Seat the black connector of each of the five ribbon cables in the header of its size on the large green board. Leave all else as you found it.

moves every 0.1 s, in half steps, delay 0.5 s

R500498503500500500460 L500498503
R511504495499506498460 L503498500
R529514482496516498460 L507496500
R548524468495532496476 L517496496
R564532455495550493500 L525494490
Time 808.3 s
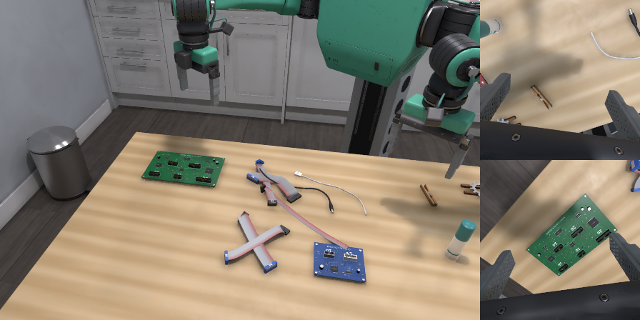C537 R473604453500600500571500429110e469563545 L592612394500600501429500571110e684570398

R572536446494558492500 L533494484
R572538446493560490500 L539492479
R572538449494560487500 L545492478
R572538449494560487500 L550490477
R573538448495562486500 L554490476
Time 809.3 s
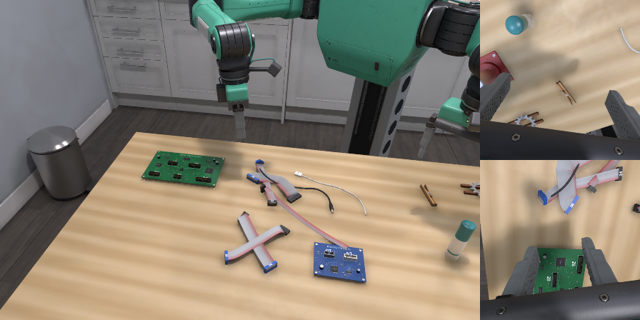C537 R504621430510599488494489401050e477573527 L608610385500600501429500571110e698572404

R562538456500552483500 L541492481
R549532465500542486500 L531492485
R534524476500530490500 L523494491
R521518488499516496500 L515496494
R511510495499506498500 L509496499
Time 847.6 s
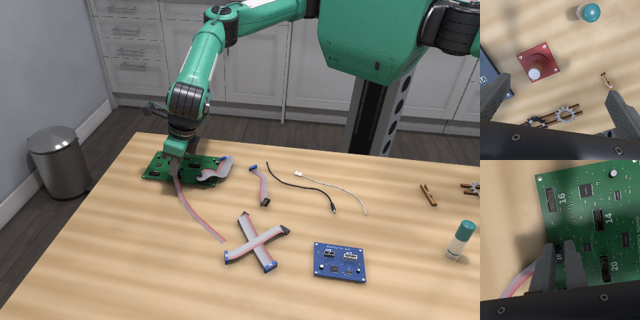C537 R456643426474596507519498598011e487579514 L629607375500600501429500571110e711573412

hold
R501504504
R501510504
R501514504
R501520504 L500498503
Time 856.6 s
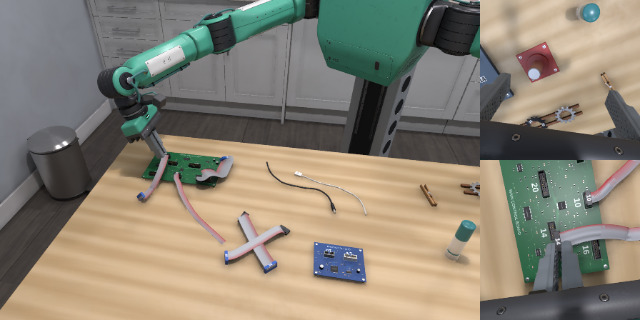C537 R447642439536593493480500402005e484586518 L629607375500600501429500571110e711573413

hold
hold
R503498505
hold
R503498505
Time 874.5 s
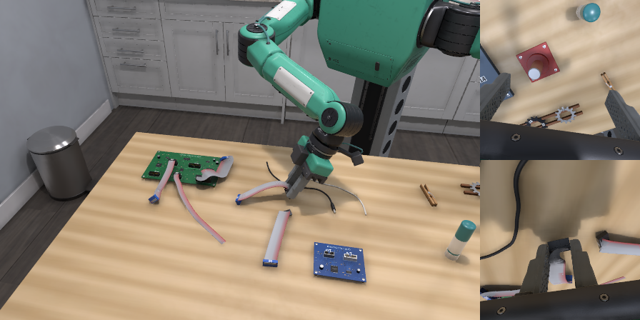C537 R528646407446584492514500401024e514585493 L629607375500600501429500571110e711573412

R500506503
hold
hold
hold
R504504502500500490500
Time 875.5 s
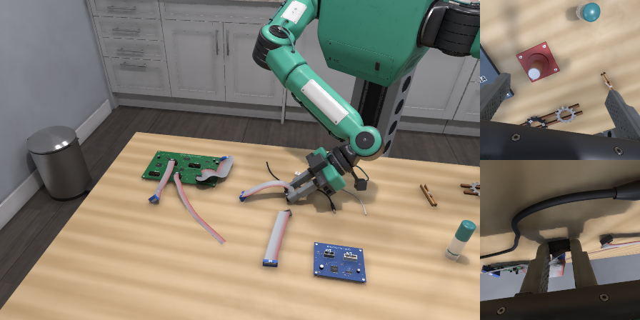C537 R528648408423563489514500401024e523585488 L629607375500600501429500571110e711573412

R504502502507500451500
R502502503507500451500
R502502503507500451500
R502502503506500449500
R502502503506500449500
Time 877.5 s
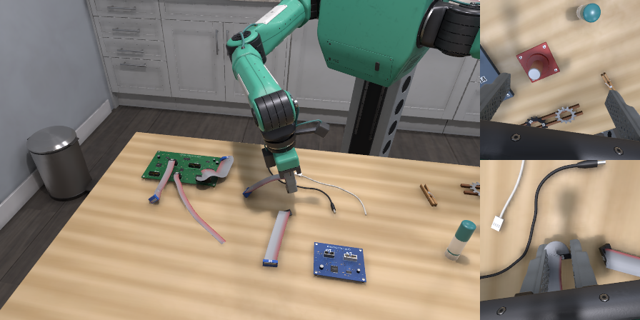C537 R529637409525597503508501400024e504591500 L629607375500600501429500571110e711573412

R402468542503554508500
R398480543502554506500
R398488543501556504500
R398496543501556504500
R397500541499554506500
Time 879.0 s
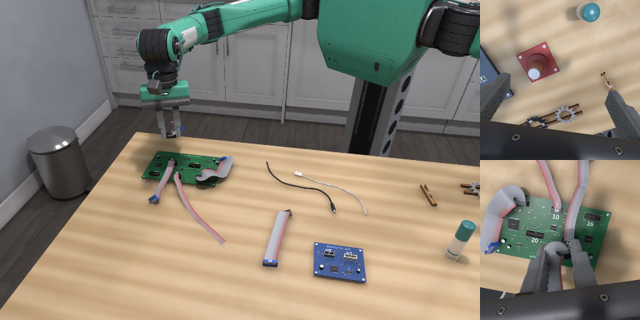C537 R451626435501599483400500492024e474585534 L629607375500600501429500571110e711574412

R498514497
R500506500
hold
hold
hold
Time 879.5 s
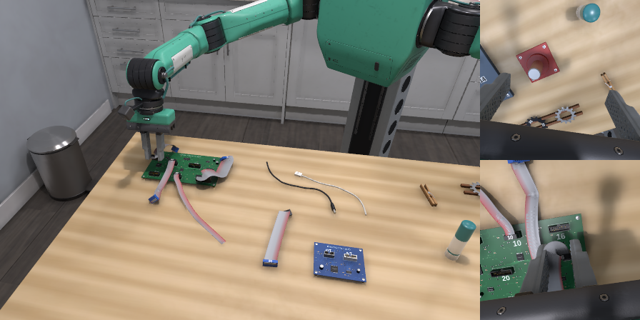C537 R443640433496598480402500519024e475591532 L629607375500600501429500571110e711574413

hold
hold
R498498501
hold
hold
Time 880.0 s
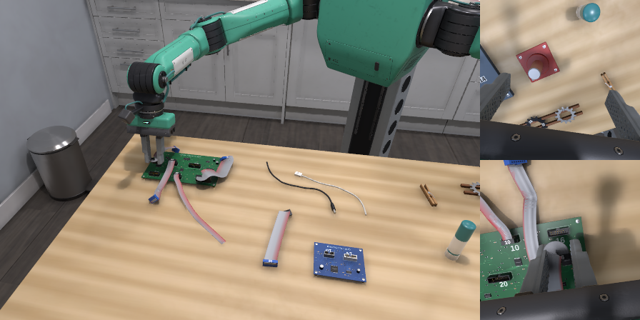C537 R443641432496598480402500519024e475591532 L629607375500600501429500571110e711574413

hold
hold
R499502496486502505500
R497506490474502511500
R496508491468500513500
R497504490468500513500
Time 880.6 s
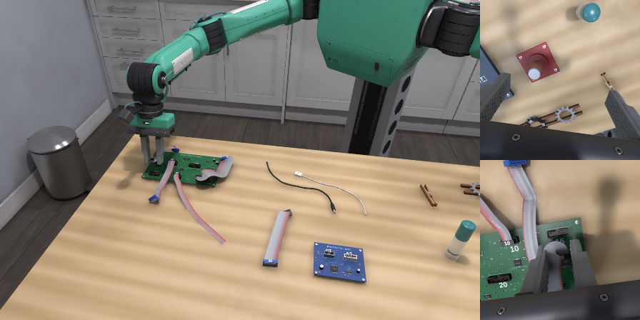C537 R443641432496598480402500519024e476591531 L629607375500600501429500571110e711574413

R499504488469502512500
R499504488471502511500
R500504493480500507500
R497504502
R498504504
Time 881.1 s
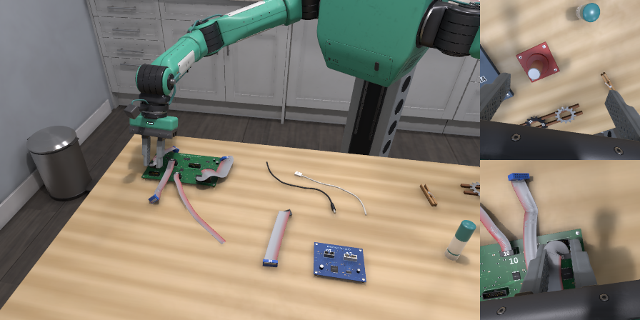C537 R442643429487590459402495520024e472597542 L629607375500600501429500571110e711574413

hold
R501506504
R502506506504500499500
R501508504514500495500
R501510502524498488500
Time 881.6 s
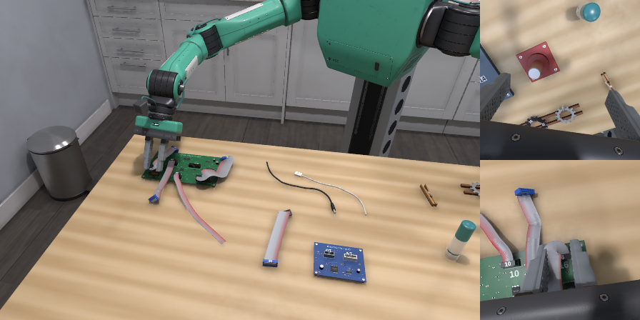C537 R442643427483583446402493521024e471602548 L629607375500600501429500571110e711574412

R500512500530498486500
R500512500530498486500
R500512500526500489500
R500512500520500491500
R500512500511500495500
R500512500506500498500
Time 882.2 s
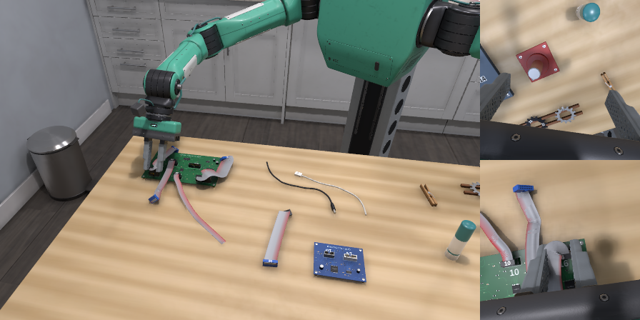C537 R442644427488589456402496520024e473598540 L629607375500600501429500571110e711574412

hold
R501512502500500500500
hold
hold
R500518500
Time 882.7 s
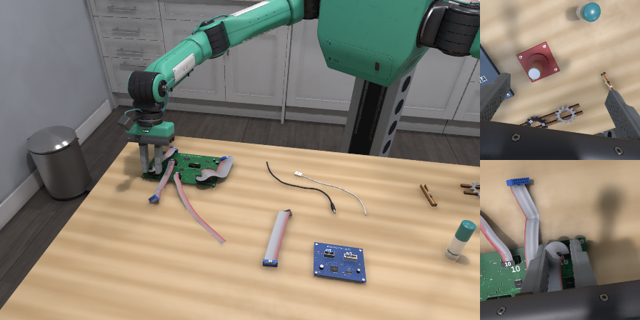C537 R442645427495596473402500519024e478593528 L630607375500600501429500571110e711574412

R500526500
R501530502
R501532502
R501532502
R501526502
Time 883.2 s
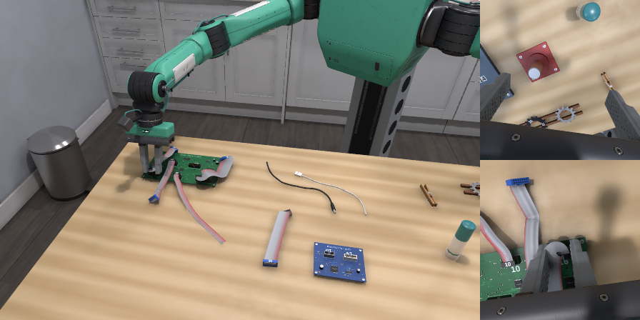C537 R442645427495596474402500519024e478593528 L630607375500600501429500571110e711574412

R500516503
R500506503
R500500503
R501496502
R501494502
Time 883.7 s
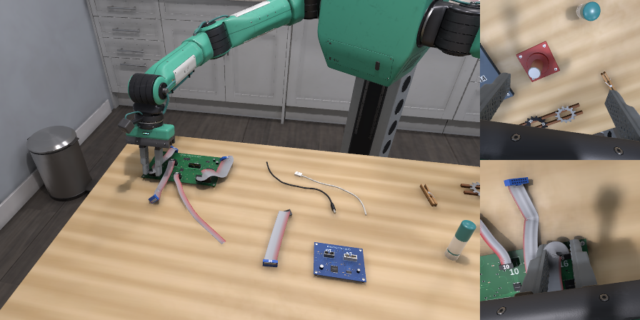C537 R442646427494596473402499519024e478594528 L630607375500600501429500571110e711574412

hold
hold
R502498503500500500500
hold
hold
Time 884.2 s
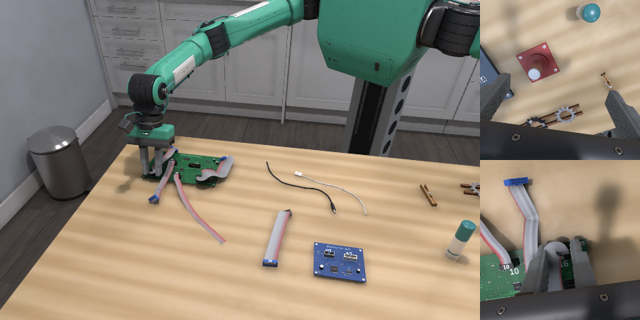C537 R442646427495596474402500519024e478594528 L629607375500600501429500571110e711574412

hold
R501498504500500500510
R501498504500500500508
hold
R501498502
R503488500500496500500
R506468501500486503500
R512450499500472507500
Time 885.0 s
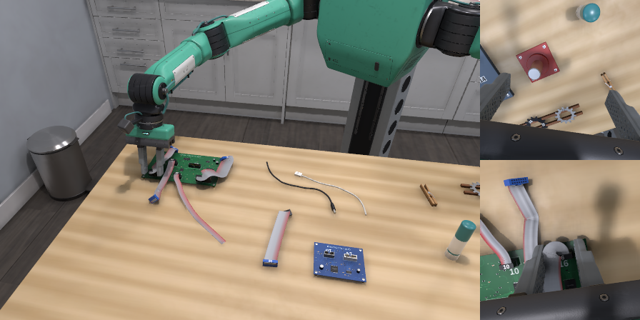C537 R442646427495596474402500519033e478594528 L629607375500600501429500571110e711574413

R521442495501454512500
R534442489502442513510
R546450485502438516500
R554460479502436516500
R557468480502436516500
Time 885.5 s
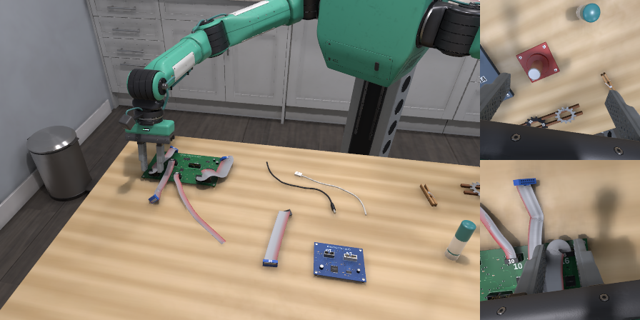C537 R443640426495596474400497508032e477591528 L629607375500600501429500571110e711574413

R561474479502436516500
R563480478502438516500
R564484477502438516500
R564488477502436516500
R564492477500436517500
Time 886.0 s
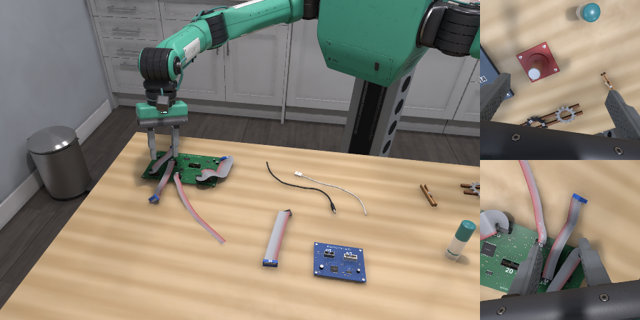C537 R456628421496596473415483451042e478585526 L629607375500600501429500571110e711574412

R564494477499438516500
R564494477500438514500
R563496475500436517500
R566498475500436517500
R564500477500438517500
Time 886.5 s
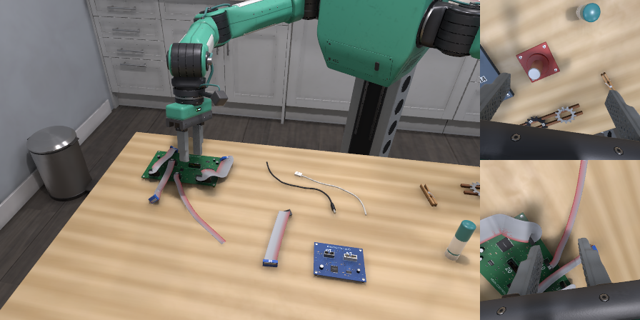C537 R474624414497596472463473411042e481582522 L629607375500600501429500571110e711574412

R564502477500438517500
R564504477500438517500
R564506477498438518500
R564508477498438518500
R563514478500436517500
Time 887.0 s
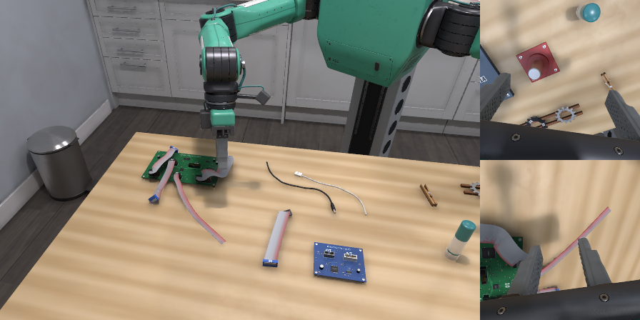C537 R492624406499596471525472407042e486581515 L629607375500600501429500571110e711574412

R560518477500436517500
R558524478498438518500
R555534481498438518500
R546540485498442518500
R530538491499452516500
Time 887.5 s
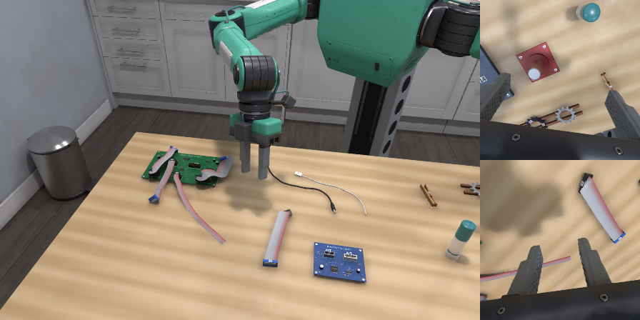C537 R510627399500595470578482440042e494581507 L629607375500600501429500571110e711574412

R517532496498464511500e516526491
R507526500499478506500
R504520502500490503500
hold
hold
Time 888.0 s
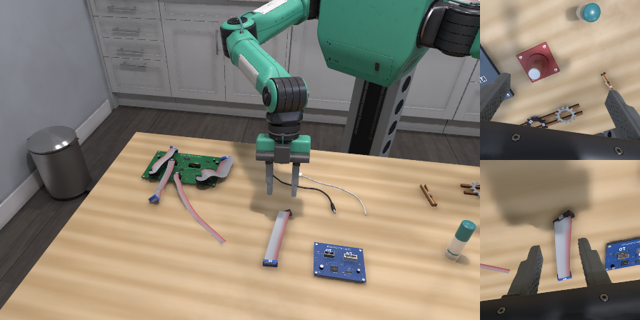C537 R524636393500595469600497491042e501584501 L629607375500600501429500571110e711574412

R500498503
hold
hold
R501502504490494497500
R501506504482490496500
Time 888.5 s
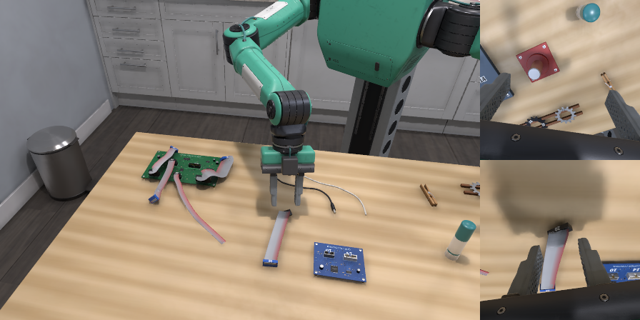C537 R525641393500595469600500502042e502587501 L629607375500600501429500571110e711574412

R498508504478488496500
R500508503475486496500
R502510503472486495500
R501510502472486495500
R501512502473488497500
R501514504474490499500
R501512504482492498500
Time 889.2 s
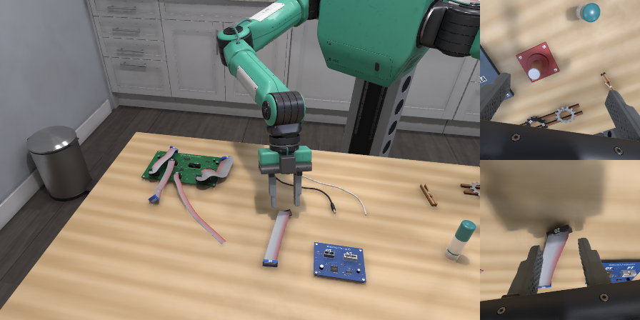C537 R525643393506590457599498510042e495593508 L629607375500600501429500571110e711574412

R501510502489496498500
R501506502494498499500
hold
R500500503
R500498503500500500485
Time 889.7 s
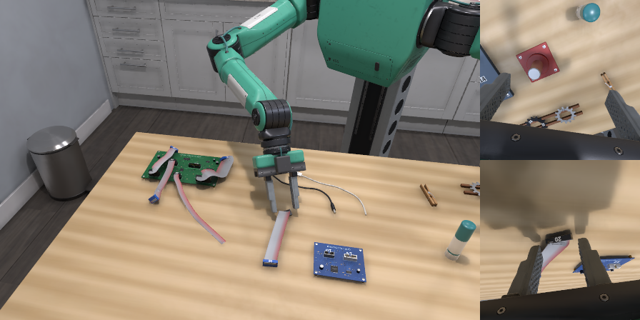C537 R525647393515577437598499522042e489602517 L629607375500600501429500571110e711574412

hold
hold
hold
hold
R501498502498500501496
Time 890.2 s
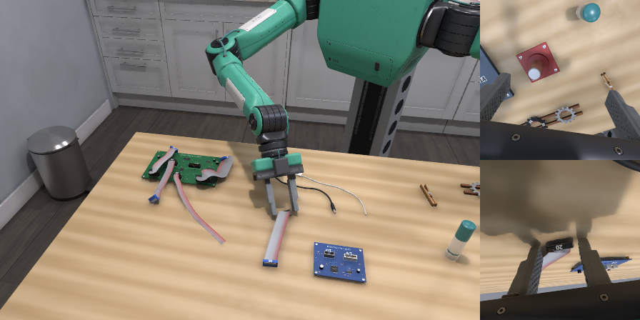C537 R525649393516574435597500523041e488603518 L629607375500600501429500571110e711574412

hold
hold
hold
R496486512515504497500
R492474523531508495500
R488472535545514495500
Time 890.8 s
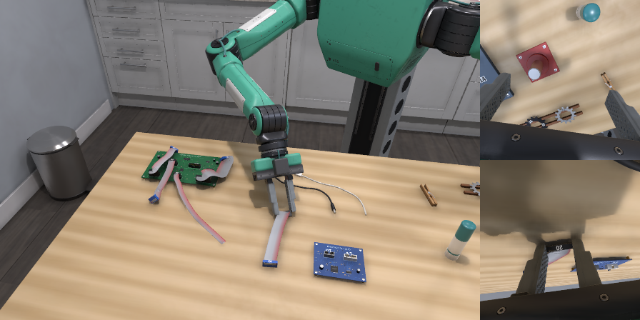C537 R525649393516574435597500523029e488603518 L629607375500600501429500571110e711574412

R485482545557518497500
R483488552563520499500
R482494554564522501500
R481500553564524504500
R481506550561522506500
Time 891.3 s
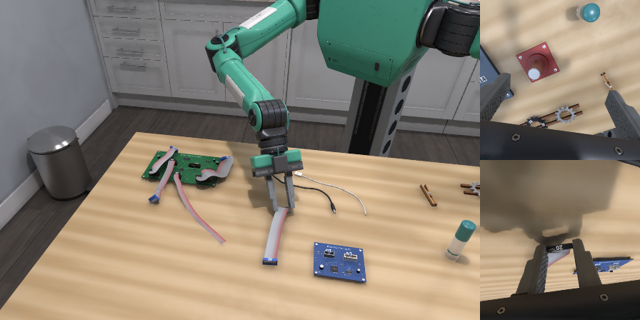C537 R524645396515583447598494518029e489596514 L629607375500600501429500571110e711574412

R487514541552518507500
R491518529540516508500
R496520518525510507500
R498516511510504503500
R497508507503500500500
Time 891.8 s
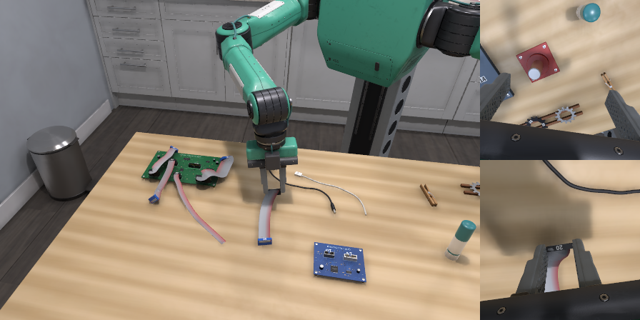C537 R519644409509600499599491493029e502586500 L629607375500600501429500571110e711574412

hold
hold
R498504504
hold
R497506500492500503500
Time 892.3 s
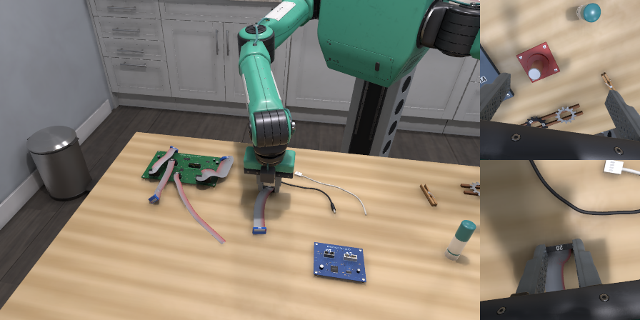C537 R517648414505597525598499482029e512586494 L630607375500600501429500571110e711574412

R497506495483500504500
R494504495472500505500
R495504496461502508500
R496504498457502508500
R497502500457500508500
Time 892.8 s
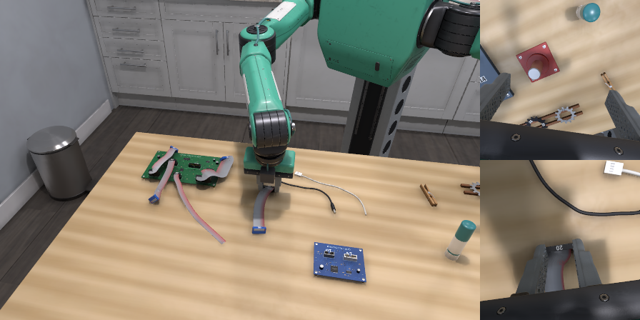C537 R517649414504597523598500482029e512586494 L629607375500600501429500571110e711574412

R498502501457500508500
R498502501460500506500
R501504502475498503500
R501504502
hold
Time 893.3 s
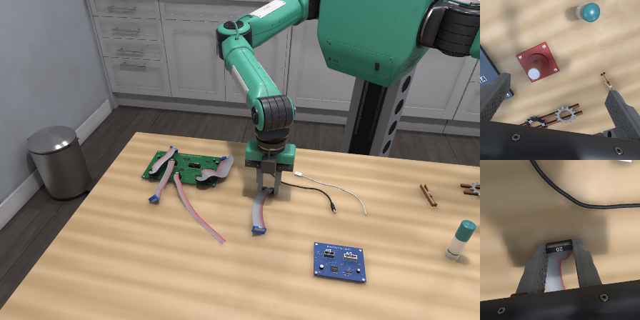C537 R516649412498599490598500481029e493587508 L629607375500600501429500571110e711574412

R501504502500500500500
hold
hold
hold
R498486501500504500490
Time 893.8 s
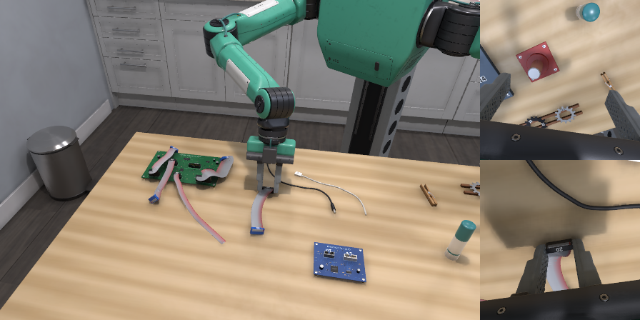C537 R516649412495596471598500482029e487588515 L629607375500600501429500571110e711574412

R497464500500508500500e504494495
R495438496500510500500e504478492
R489420495500510500500
R480400492500512500500
R469390490500514500500
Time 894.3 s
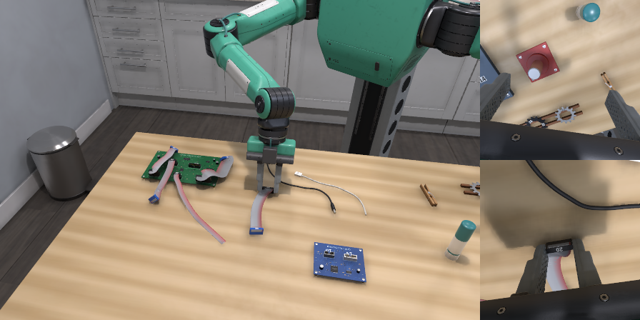C537 R516648412494596472598500480029e487587515 L629607375500600501429500571110e711574412

R450392489500514500500
R433404489500514500500
R413426491502512499500
R395452491502510499500
R385478493500508500500
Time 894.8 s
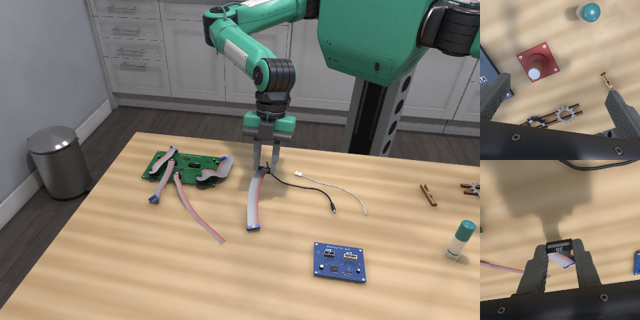C537 R511624410492596473595500470029e487576513 L629607375500600501429500571110e711574412

R384502502
R394530516
R409554535500498503500
R442578553501494502500
R474590567500490500500
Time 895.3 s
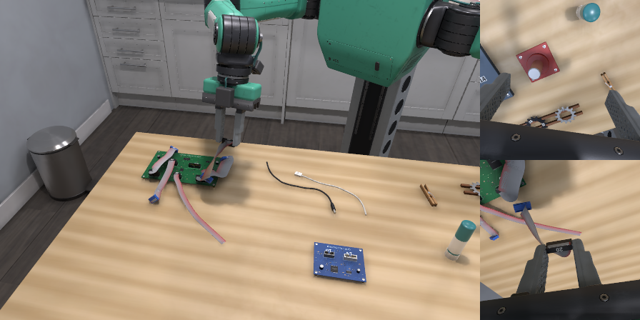C537 R486607406490596475591499460029e489567512 L629607375500600501429500571110e711574412

R495590579500484500500
R504580585502480499500
R509562575502476499500
R510544559500476497500
R510526542500486497500
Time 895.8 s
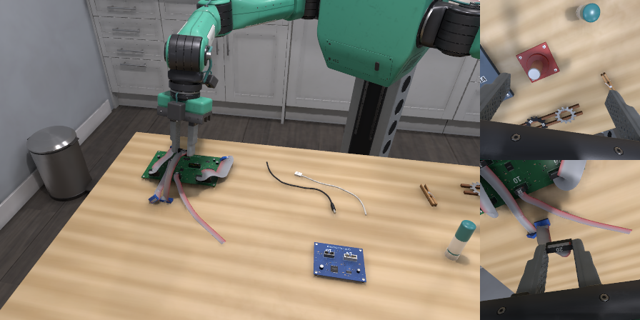C537 R466624416490596475593500463029e479576523 L629607375500600501429500571110e711574412

R508516529500496500500
R503508518
R501504512
hold
hold
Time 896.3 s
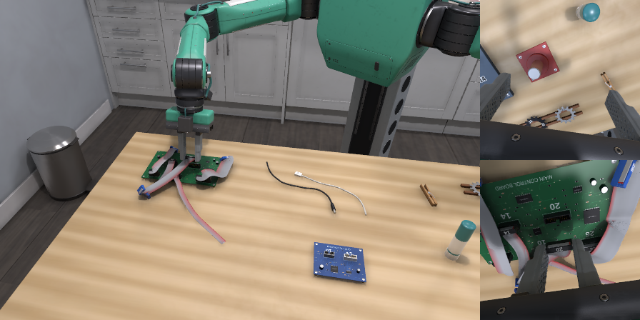C537 R467640434496596474598499481029e470585541 L629607375500600501429500571110e711574413

hold
hold
hold
R500502503495500503500
R501506502491502509500
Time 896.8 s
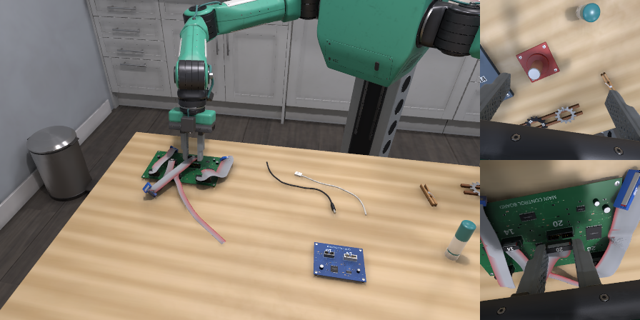C537 R468642436495596474598500481029e469586544 L629607375500600501429500571110e711574412

R501508502488504511500
R501508502487504509500
R501508502
R501506502498500501500
R501502502
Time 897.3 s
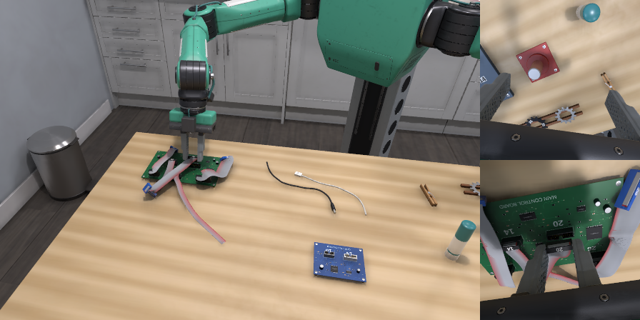C537 R468643436492595471598502481029e468586545 L629607375500600501429500571110e711574412

R502502503
R503504505
R502504506502500499500
R502506506514498495500
R502508503525498490500
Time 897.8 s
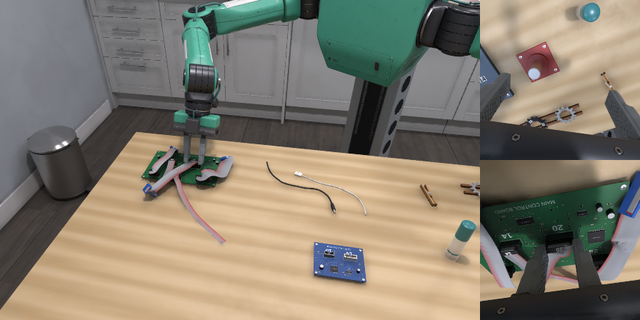C537 R468644436487593466598505479029e468587548 L629607375500600501429500571110e711574412

R502508503531500488500
R501510502528500488500
R501510502525498490500
R501510502521498492500
R500512500514500495500
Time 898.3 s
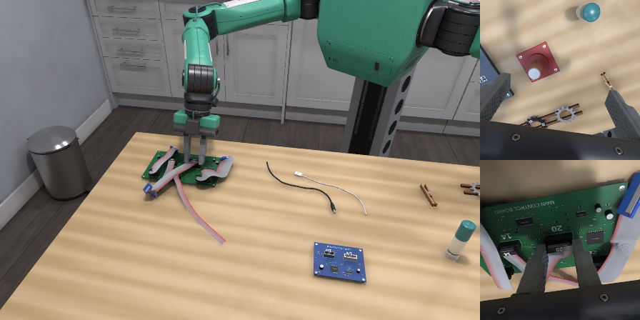C537 R468645436491596474598504480029e469586543 L629607375500600501429500571110e711574412

R500514500
hold
hold
hold
L498498501
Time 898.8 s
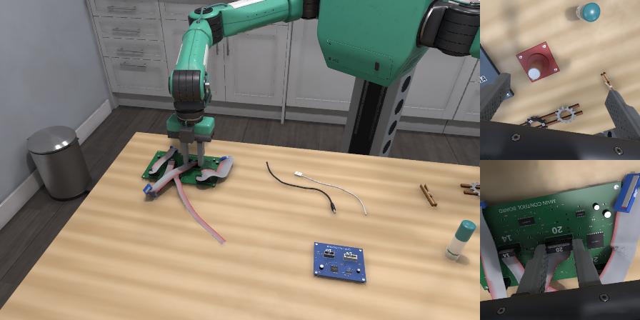C537 R468645436499600495598500481029e475585531 L629607375500600501429500571110e711574412

R501510502
R501502502
R501494502496500501500
R501490502487500502500
R501490504484500502500
R502494506488500501500
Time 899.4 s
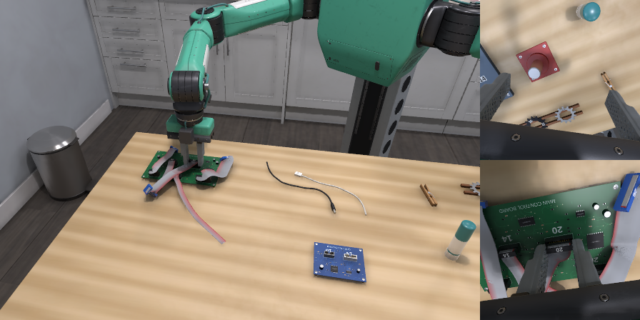C537 R468645436499600495598500481029e475585531 L629607375500600501429500571110e711574412

hold
hold
hold
hold
hold
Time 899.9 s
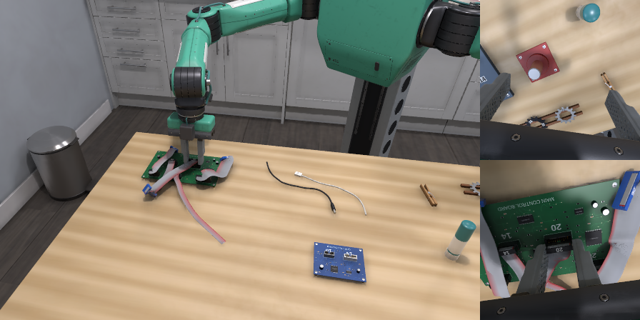C537 R468644436498599486598500481029e472585537 L629607375500600501429500571110e711574412

R499500506497498502500
R499502508
R499502508498500501500
R501502504
R501502502
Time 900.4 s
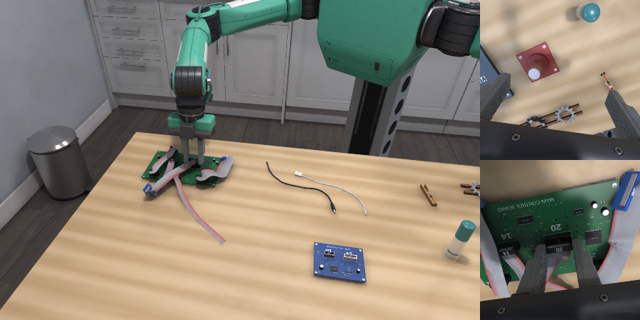C537 R468644436498599486598500481029e472585537 L629607375500600501429500571110e711574412

R500502503502500499500
R498502504506500498500
R498502504512500499500
R500504503516500498500
R500504503518500497500
